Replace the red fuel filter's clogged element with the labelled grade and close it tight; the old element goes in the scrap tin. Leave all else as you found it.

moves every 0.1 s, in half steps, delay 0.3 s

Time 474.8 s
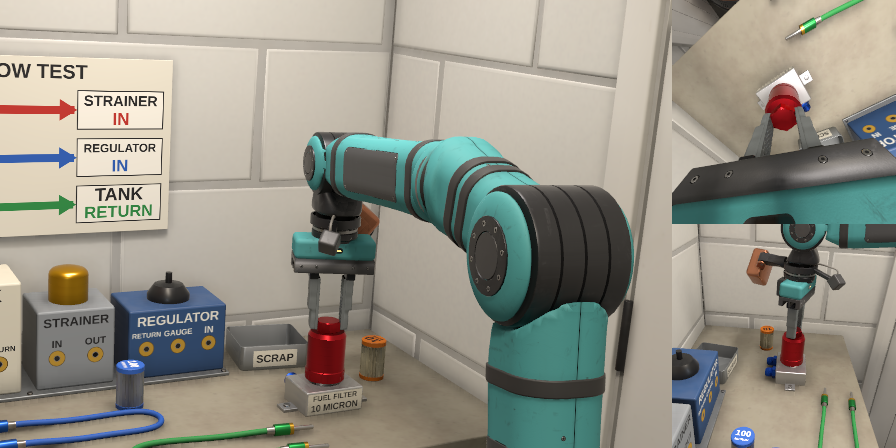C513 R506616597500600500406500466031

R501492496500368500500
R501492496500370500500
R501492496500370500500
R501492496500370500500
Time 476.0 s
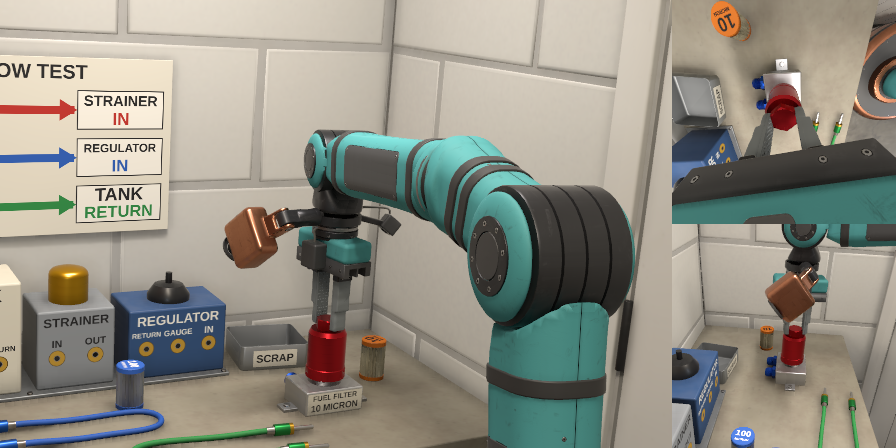C513 R506615597500600500562500421031

R500438497500504500500
R500412497500506500500
R497390498500508500500
R492382494501512498500
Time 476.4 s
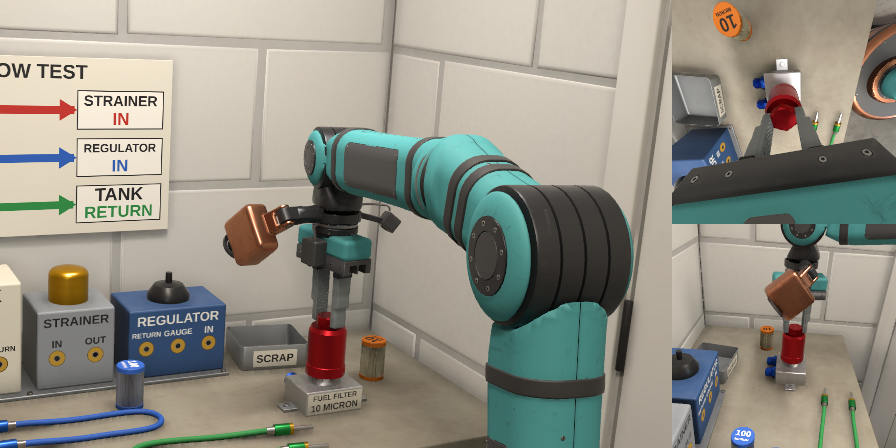C513 R506612597500600500561500421031

R479402488501518498500
R459434480500524500500
R436484472500530500500
R418524465500536500500
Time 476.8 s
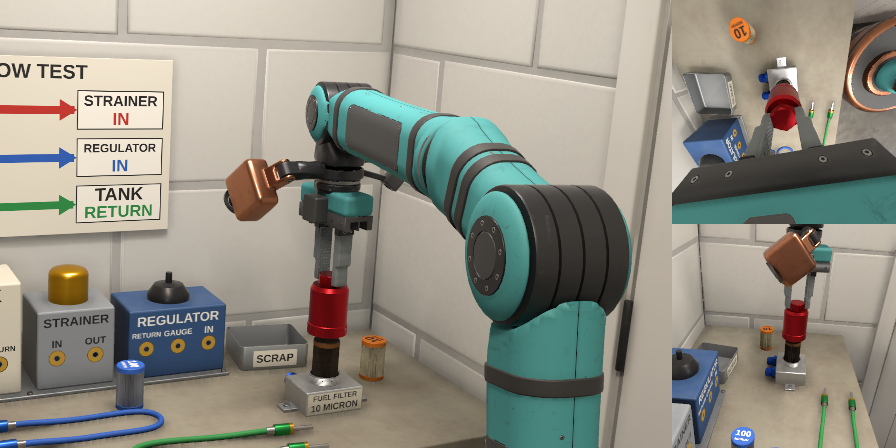C513 R505594597500600500556500417031

R407560459500540500500
R406576458502542501500
R413592459502542501500
R422600463500538503500
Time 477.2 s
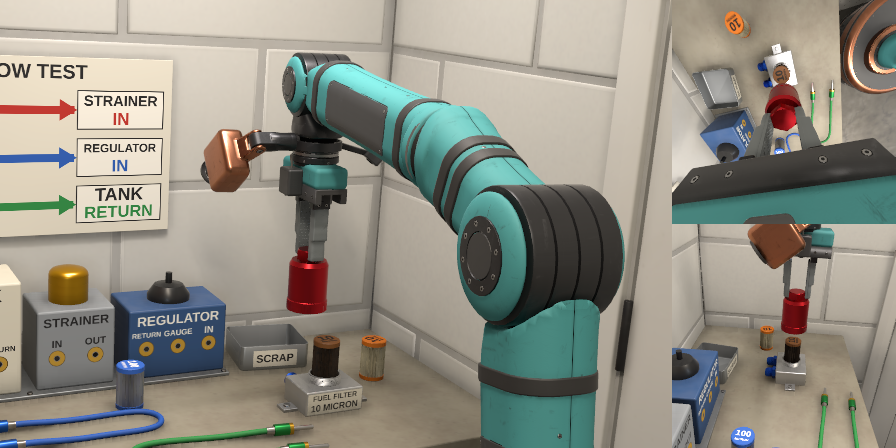C513 R493593592501600500540499408031

R443606472499532502500
R465606483499524502500
R485588490500516500500
R497564495502510501500
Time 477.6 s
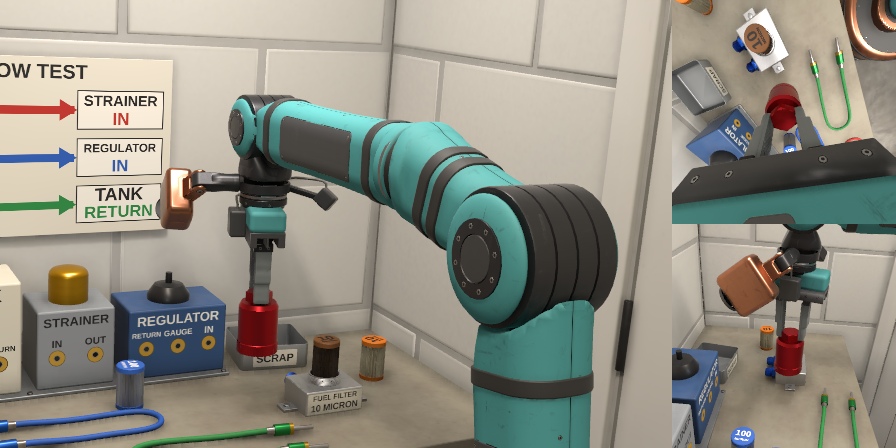C513 R478609586500600500516500401031

R501540498
R501526498
hold
R501504498
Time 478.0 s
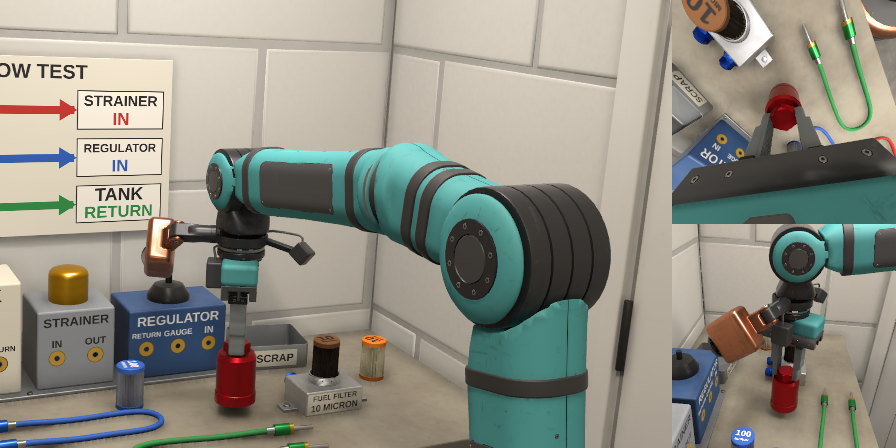C513 R475624584500600500506500400031

hold
hold
R501500498500500500517
hold
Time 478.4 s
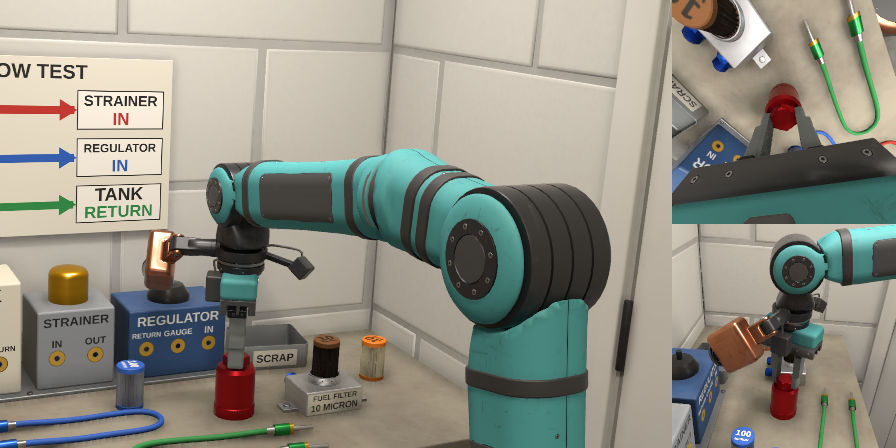C513 R475627584500600500506500400031

hold
hold
R501490498500502500504
R501478498
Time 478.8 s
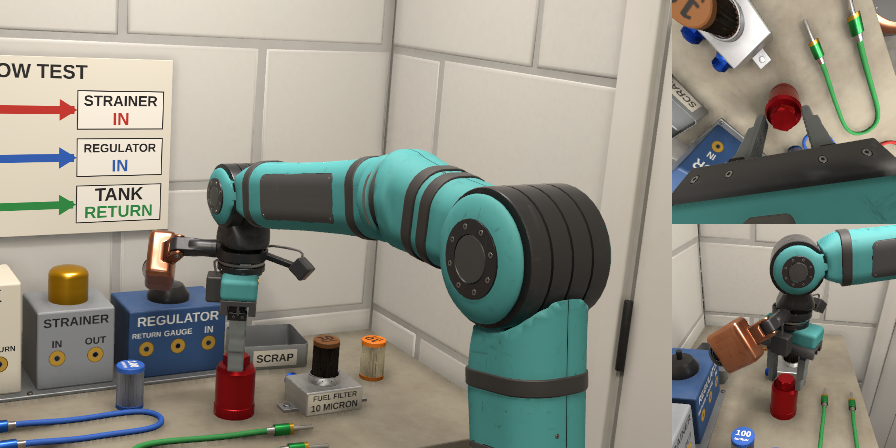C513 R475627584499600500506500400048

R503468500503506500500
R507464501504512501500
R516466502508520503510
R526470506511528506500
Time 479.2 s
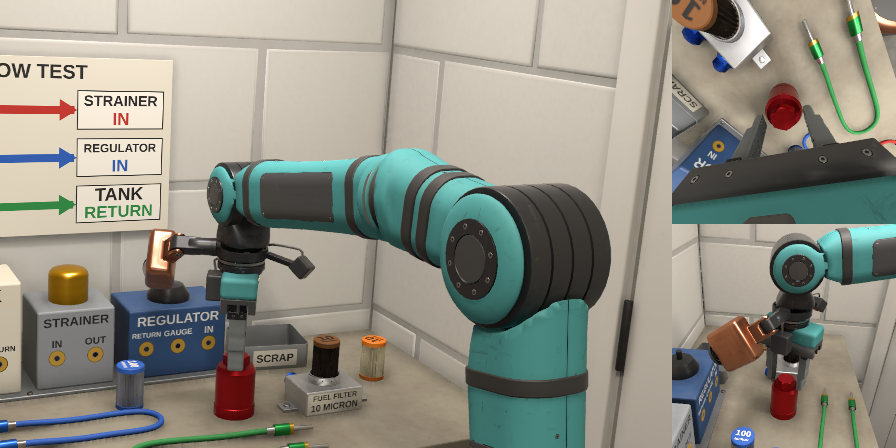C513 R475625584500600500505500400052

R537476509514536508500
R541480510515542510500
R544482509515544510500
R544484509515544510500
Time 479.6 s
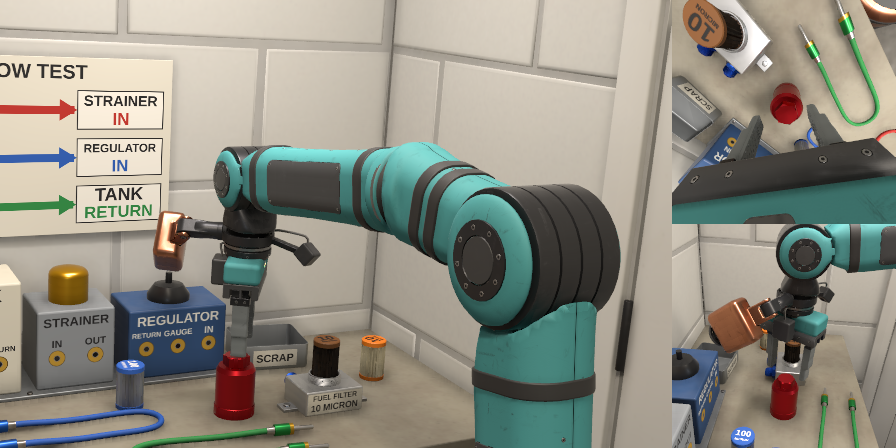C513 R478620585498600505492505400062

R544488509516542512500
R545488510516542512500
R545488510514544514500
R545488510513544516500
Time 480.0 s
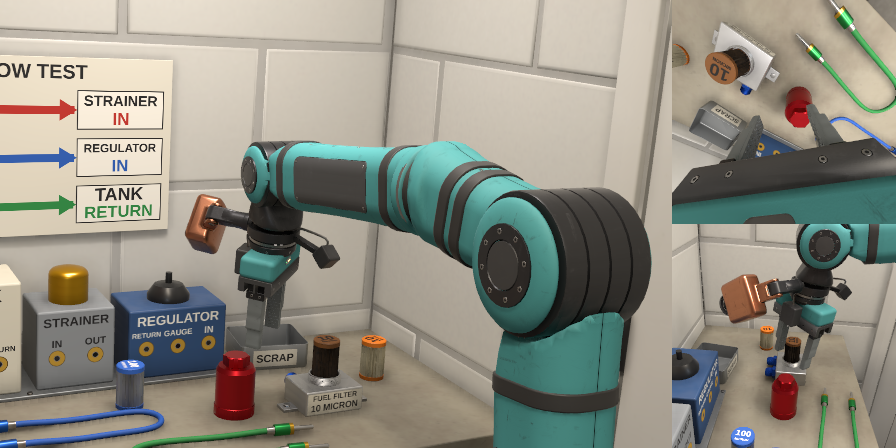C513 R485617587494599515466512407062

R544490512513542518500
R543494511513542518500
R541496512513542518500
R540502514512542520500
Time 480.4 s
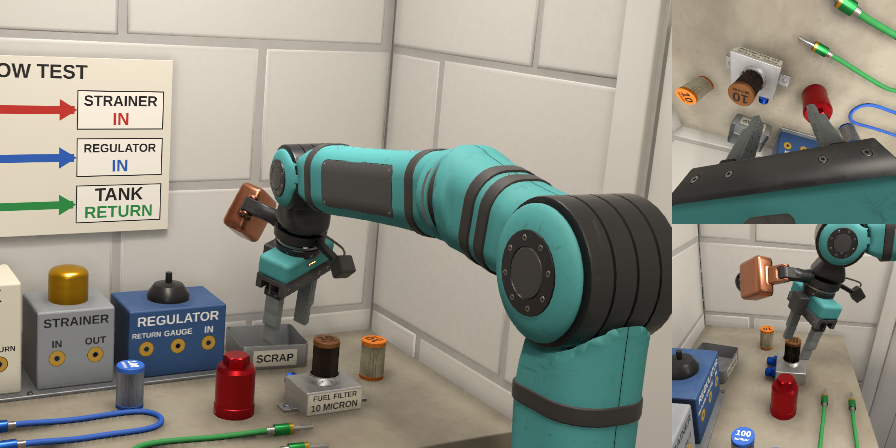C513 R493616589491596525441515421062

R539506515512540520500
R535512517511540522500
R528524522511538522500
R520536526511536522500
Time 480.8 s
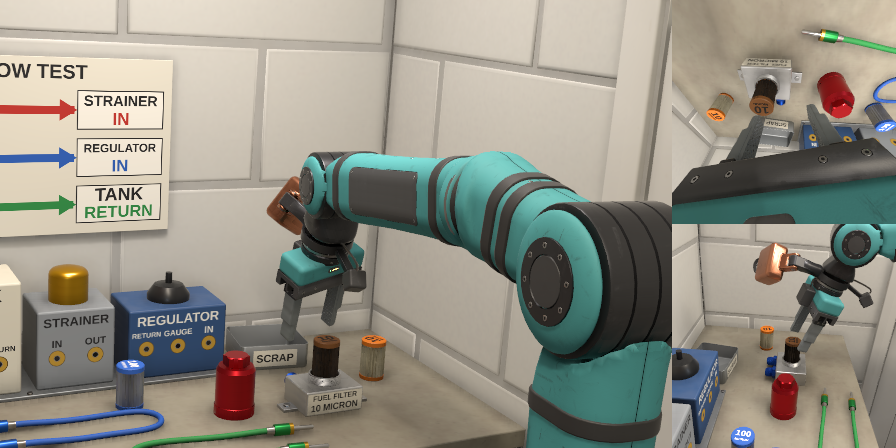C513 R500616592487593535421512439062

R512546527508530519500
R501552524506520512500
R497546520504512508500
R496538515
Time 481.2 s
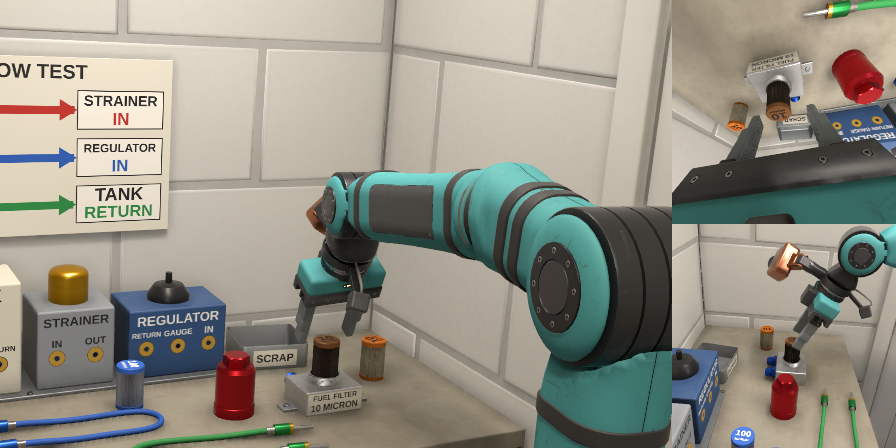C513 R505621596484588544409504460062

R495524509
hold
hold
R501498498
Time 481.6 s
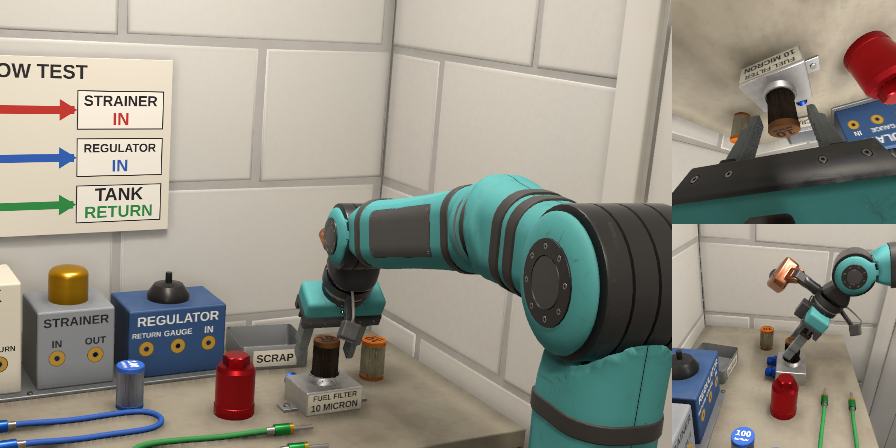C513 R504629600483587547406500467062

R501498498500500500460
R501498498500500500460
R501498498500500500460
R500498497500500500490
